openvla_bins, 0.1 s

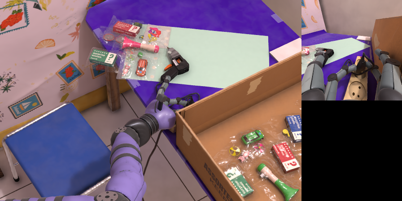R 103 -9 1374, 68 -46 57, 73 53 -44, 126, tips 18 -77 146, 18 67 148, -18 44 148, -18 5 136. Camera 1184, 1 -59 -81

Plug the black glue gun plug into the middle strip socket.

128 129 129 128 128 128 255 128 128 128 128 128 128 128 128 128 128 128 128
